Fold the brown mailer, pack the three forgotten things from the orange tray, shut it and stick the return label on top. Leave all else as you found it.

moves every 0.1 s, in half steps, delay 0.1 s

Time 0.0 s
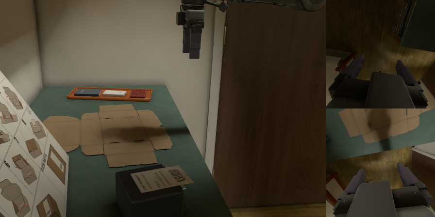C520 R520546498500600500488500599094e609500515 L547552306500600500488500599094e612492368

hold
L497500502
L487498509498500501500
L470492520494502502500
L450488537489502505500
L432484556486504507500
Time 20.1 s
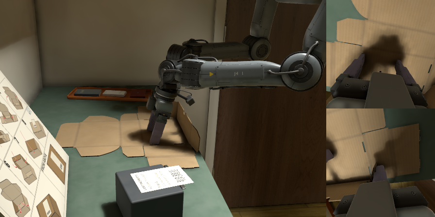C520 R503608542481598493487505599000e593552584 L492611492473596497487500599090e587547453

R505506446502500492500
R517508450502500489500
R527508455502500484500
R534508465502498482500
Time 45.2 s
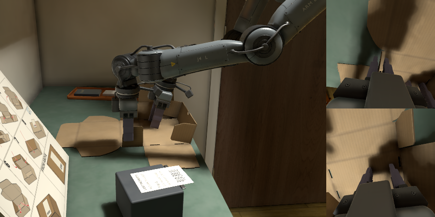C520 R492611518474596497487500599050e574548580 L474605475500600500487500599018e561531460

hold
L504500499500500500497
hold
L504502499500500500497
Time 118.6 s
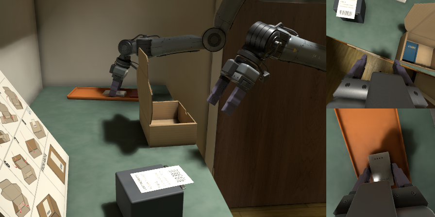C520 R446610605469595503512500599059e552546596 L537575460450585483469501595076e644551497

R500500500500500500490
R500500500500500500490
R500500500500500500490
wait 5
R500472500
R500444500
R498422501
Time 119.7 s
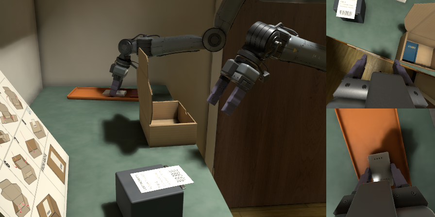C520 R446607605469595503511500599057e552546596 L537575460450585483469501595076e644551497

R505414497
R527426479500498500500
R551448458500494500500
R570472443502492499500
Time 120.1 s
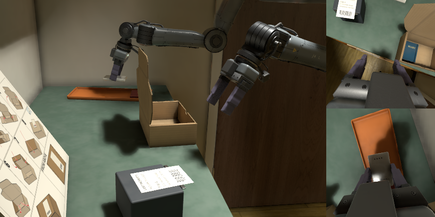C520 R449590604469595503511500599057e555547600 L537575460450585483469501595076e644551497

R578488437501492497500
R580494436499492498500
R580494436500492500500
R580494436500492500500
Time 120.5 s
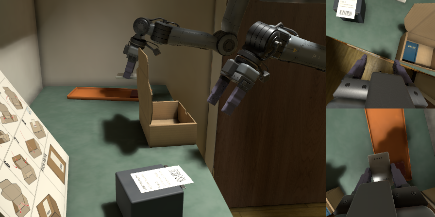C520 R465586590469595502505500600057e567551606 L537575460450585483469501595076e644551497

R579496434499492498500
R573496429499492498500
R566496423500490500500
R556498416500490500500
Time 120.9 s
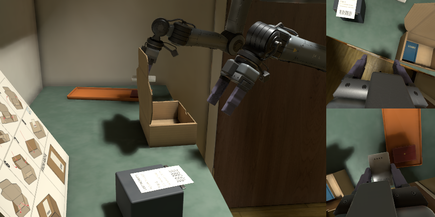C520 R482585576469595500499500600057e575551616 L537575460450585483469501595076e644551497

R547500410499492498500
R533500403497492499500
R522502398498492501500
R517504397500490500500
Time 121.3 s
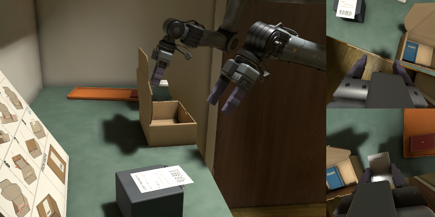C520 R493584556469595498492500600057e569549620 L537575460450585483469501595076e644551497

R512504397499490498500
R511504396499492498500
R512502397500492500500
R510502408498492501500
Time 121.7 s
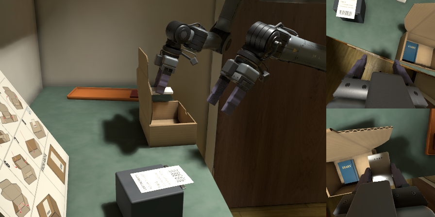C520 R496586533470595496486500599057e559549609 L537575460450585483469501595076e644551497

R509502424498494501500
R505500458500496500500
R501500487
hold
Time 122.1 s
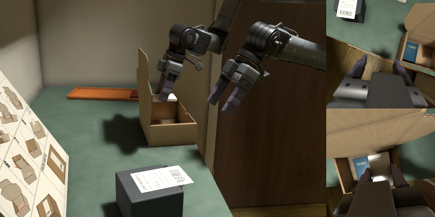C520 R498586517470595495481500598057e555547598 L537575460450585483469501595076e644551497

R501500502
R500502500
R500524500
R500546500
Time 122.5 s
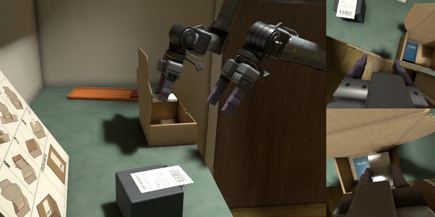C520 R498586517470595494481500598057e556548597 L537575460450585483469501595076e644551497

R500560500
R500564500
R500562500e534506482
R500554500
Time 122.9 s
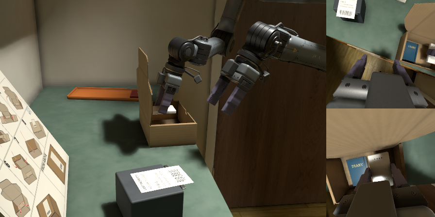C520 R498599517470595495481500598057e561549595 L537575460450585483469501595076e644551497

R502538499
R500524500
R498516501
R500514500500498500510
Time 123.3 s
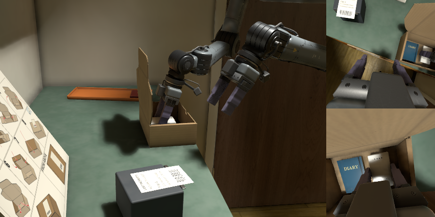C520 R498608517470595495481500598057e566550592 L537575460450585483469501595076e644551497

R500508500500498500509
R500502500
hold
hold
hold
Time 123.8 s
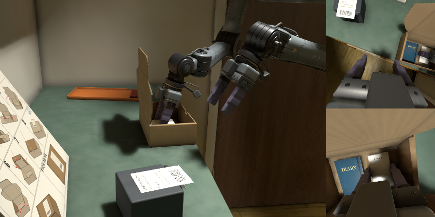C520 R498610517470595494480500598057e567550591 L537575460450585483469501595076e644551497

hold
hold
hold
hold
R500470500
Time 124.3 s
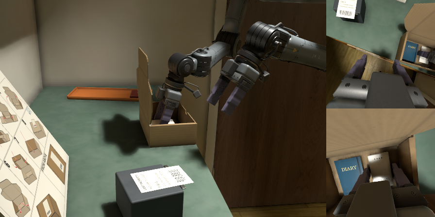C520 R498610517470595494480500598066e567550592 L537575460450585483469501595076e644551497

R500440500
R498418501
R498408504
R495418525502492499500
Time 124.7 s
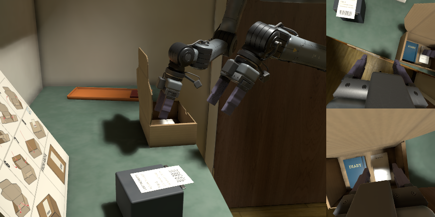C520 R498599517469595494480500598066e562549595 L537575460450585483469501595076e644551498

R493438551501482497500
R493466572502472496500
R492490581503466498500
R490498582503462498500
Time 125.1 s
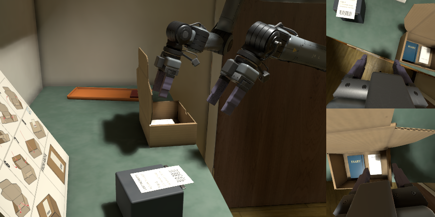C520 R497585527472596491468500595066e562550603 L537575460450585483469501595076e644551498

R491498583503462498500
R491500586503464498500
R491500586503464498500
R490502584506462498500
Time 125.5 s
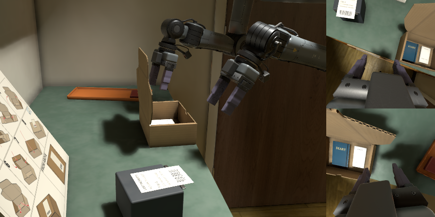C520 R495584546477596485442499582066e579552604 L537575460450585483469501595076e644551498

R486502582506462498500
R480504584503464498500
R479508582503464498504
R475512580505462497500
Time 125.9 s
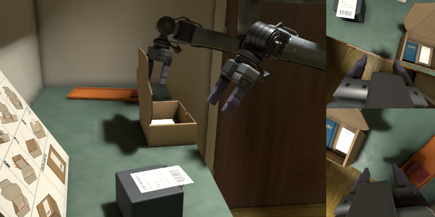C520 R491585565483597482421498562066e587552593 L537575460450585483469501595076e644551498

R469512579506462498507
R465514577504462499500
R464518575503462498509
R463518574503464498500
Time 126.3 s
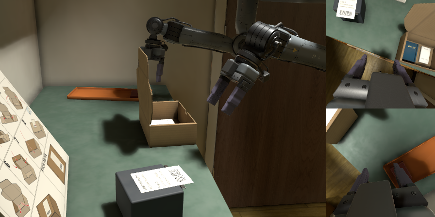C520 R485588582491598481407498536073e579551586 L537575460450585483469501595076e644551498

R464516575503464498500
R466516571505466497500
R469516562504470499500
R483508538503482501500
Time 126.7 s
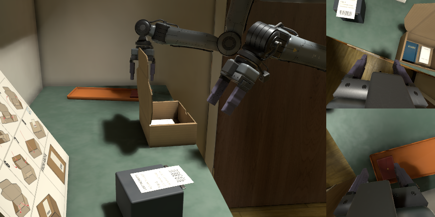C520 R477592598498598482400500509076e566549589 L537575460450585483469501595076e644551498

R496502512502494499503
hold
hold
R498500501
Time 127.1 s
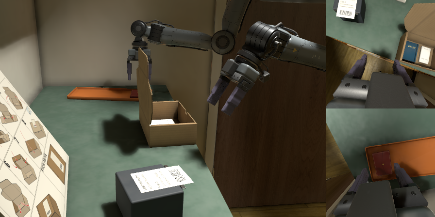C520 R475593603500598483400501501076e562549591 L537575460450585483469501595076e644551497

hold
hold
hold
R498532504
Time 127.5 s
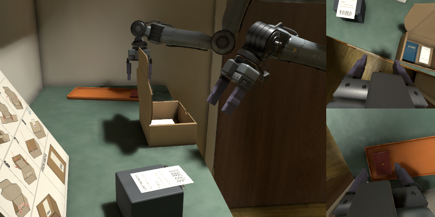C520 R475593603500599483400500501079e562549591 L537575460450585483469501595076e644551497

R494562509
R497562509500498500500
R497546507
R498540501
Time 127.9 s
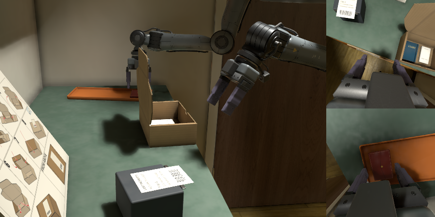C520 R474604605501598483400501500079e562549593 L537575460450585483469501595076e644551497

R500534500
R500520500
hold
hold
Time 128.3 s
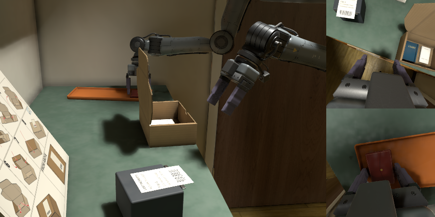C520 R474610605500598483400500500079e561549594 L537575460450585483469501595076e644551497

R500500500500500500460
R502500499500500500460
R502500499500500500460
R500500500500500500460
R500500500500500500490
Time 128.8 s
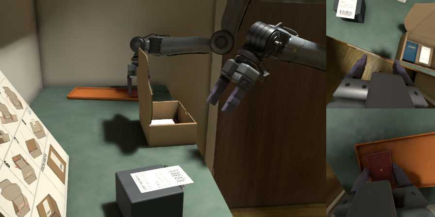C520 R474610605500599483400500500067e562549594 L537575460450585483469501595076e644551497

R500500500500500500490
R500500500500500500490
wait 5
R500472500
R500440500
R499416498
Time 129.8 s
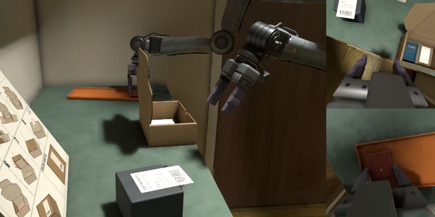C520 R474608605500598483400500500067e562549593 L537575460450585483469501595076e644551497

R503408491500502500500
R517426462500512500500e522504485
R535452430499524498500
R549476411499532498500
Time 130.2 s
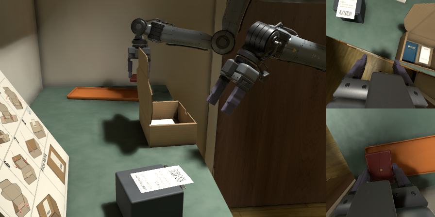C520 R475589602499599483400499504067e563549590 L537575460450585483469501595076e644551497

R548488407500536500500
R544492405500538500500
R543492403499538498500
R539494401497536499500
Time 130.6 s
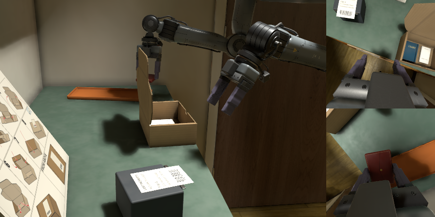C520 R486586581494599484405499531067e577551589 L537575460450585483469501595076e644551497

R534496400498536501500
R525498398500536500500
R520500397499536498500
R515500393497538499500
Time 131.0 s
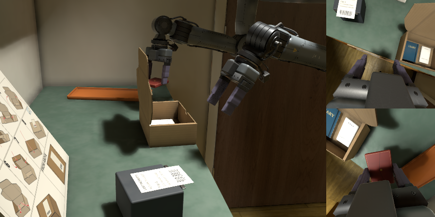C520 R494585559490599486417499556067e582552596 L537575460450585483469501595076e644551497

R513502394498538501500
R511504396500536500500
R511504396500536500500
R512502393498538501500
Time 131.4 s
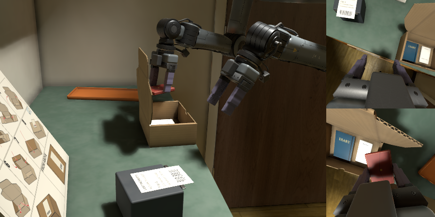C520 R497585536487599490437500577067e572551598 L537575460450585483469501595076e644551497

R513502394498538501500
R513502394499536498500
R511502396499536498500
R511502406498534501500
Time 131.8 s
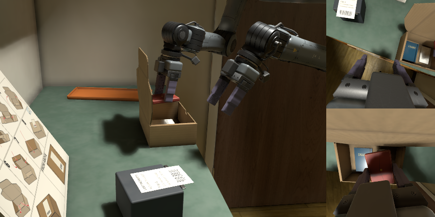C520 R501586512484599494461500592067e560548587 L537575460450585483469501595076e644551497

R511502420498528501500
R507500454500516500500
hold
hold
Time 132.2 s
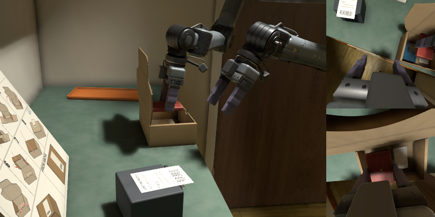C520 R503587495483598497481500598067e555542574 L537575460450585483469501595076e644551497

hold
hold
hold
R500500500
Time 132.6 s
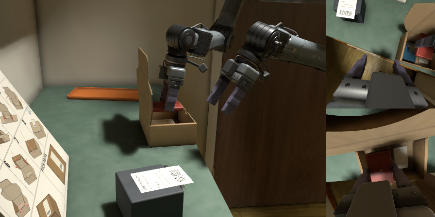C520 R503587496483598497481500598067e555542574 L537575460450585483469501595076e644551497

hold
R500520500
R500548500
R502568499
R502574499e521506498
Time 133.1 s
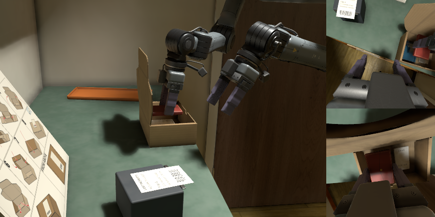C520 R502592496483599497481500598067e557543573 L537575460450585483469501595076e644551497

R500560500
R499540503
R500526500
R500522500500502500510
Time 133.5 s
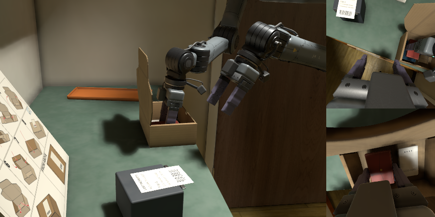C520 R503605496483599497481500598067e560543572 L537575460450585483469501595076e644551497

R500514500500502500509e498500504
hold
hold
hold
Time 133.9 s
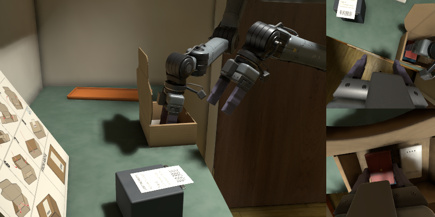C520 R503608495483598497482500598068e560543573 L537575460450585483469501595076e644551497

hold
hold
hold
R500470500
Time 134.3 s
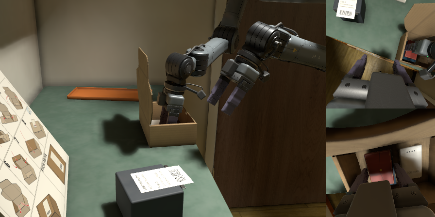C520 R503608496483599497482500598076e560543573 L537575460450585483469501595076e644551497

R500440500
R498422501
R498414508500498500500
R496424534499494506500
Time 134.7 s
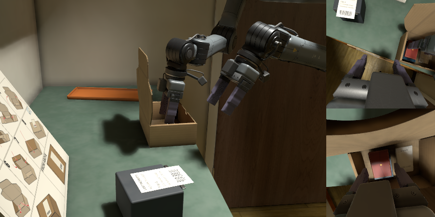C520 R503594496483598497482500598076e558543574 L537575460450585483469501595076e644551497

R494442567497492509500
R494466591495488513500
R491480600494484516500
R489484602495484518500
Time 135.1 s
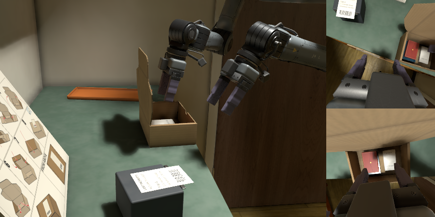C520 R501583511475596491474502596076e558547589 L537575460450585483469501595076e644551497

R491484600495486518500
R491486600494484516500
R491486600494484516500
R491484598494484516500
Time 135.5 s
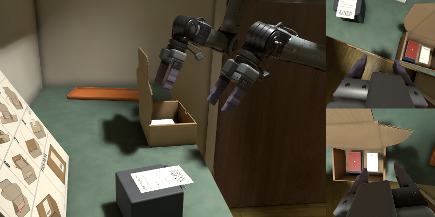C520 R499579533464592483462502592076e568551611 L537575460450585483469501595076e644551497

R492482595495486518500
R492484588494488516500
R491486576496488515500
R498496543
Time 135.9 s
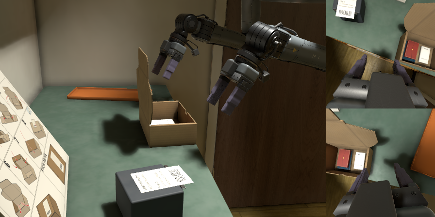C520 R497575554456586474452501587076e595551612 L537575460450585483469501595076e644551497

R497500514
hold
hold
hold
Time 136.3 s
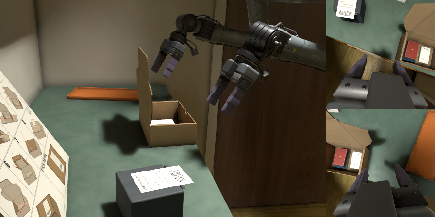C520 R497575558454585474450500587076e605550603 L537575460450585483469501595076e644551497

R502500499
B500504495
B501515481
B502528463
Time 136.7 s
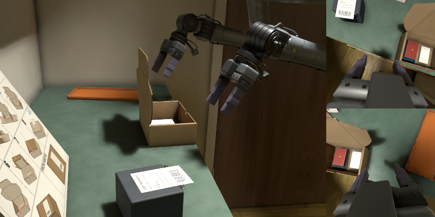C520 R497575559454585474451500587076e605550603 L536575461450585484470500595076e644551497

B503538450
B504541446
B503536452
B502525467
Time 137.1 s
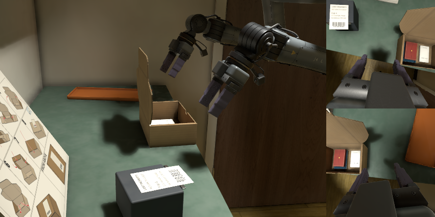C520 R505575559451585481465500594076e617550589 L528575457448585491484501599076e640551479

B501511486
hold
hold
hold
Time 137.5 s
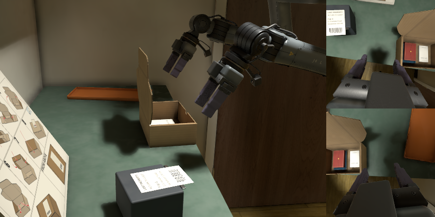C520 R506575560450585484469500595076e621550583 L526575456448585493489501599076e638551471

hold
hold
hold
hold
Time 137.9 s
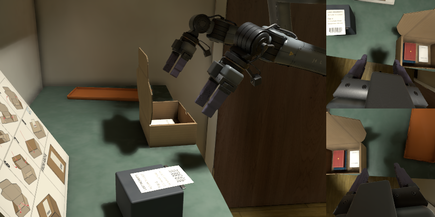C520 R506575560450585483469500595076e621550584 L526575456448585493489501599076e638551471

Le507500488
Le513498477
Le515498475
Le512498482
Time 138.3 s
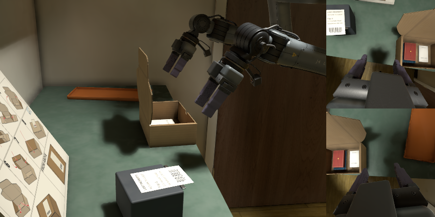C520 R506575560450585483469500595076e621550583 L526575456448585493488501599076e639551468

Le512498485
Le510498486
R494498499499502506500 L495498506500498507500
R483492497495506521500 L480492521497496521500e512490429
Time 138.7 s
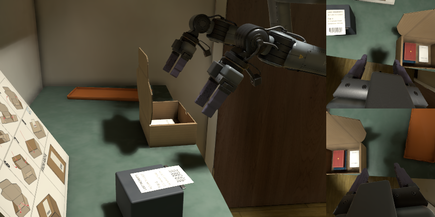C520 R506575560449585483469500595076e621550583 L526575456447585493488501599076e642550463

R475488495491510530500 L469488533497496531500e502486397
R476488492491512533500 L469488533496496534500e490486415
R472488495492510534500 L465486531496494534500e485494460
R473488499494510533500e519492514 L460486527495494535500e485502496
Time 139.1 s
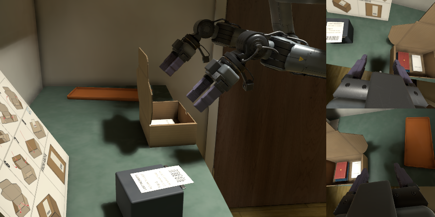C520 R501572558431570483476500597076e625549589 L519572463430570489484501599076e642548446

R475488495492504527500e508496519 L464488518496502529500e493500493
R479490490494486516500 L470490509498518516500
R481494486497472507500 L475494502501530504500
R484496487499466503500 L478496500501536502500
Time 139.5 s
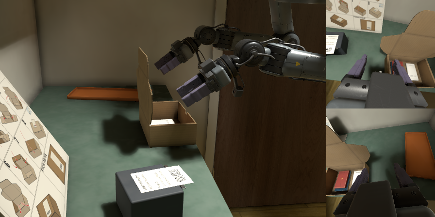C520 R496570557421557477472500596076e626548594 L512570466418557493491500600076e640547442

R485498488500464500500 L484498498500538500500
R486500490500464500500 L487500495500536500500
R486498490500464500500 L487500492500536500500
R488498489499462498500 L489500491502538499500
